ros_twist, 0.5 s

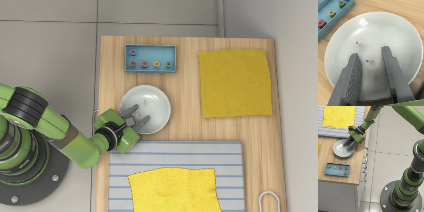R 507 -23 17, 59 59 -55, 71 -71 0, 33. Camera 481 -380 1313, 5 28 -96, 100 0 5

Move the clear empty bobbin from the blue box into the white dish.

twist: {linear: {x: -0.025, y: -0.026, z: 0.138}, angular: {x: 0.00, y: 0.00, z: 0.00}}
gripper: {position: 0.033}
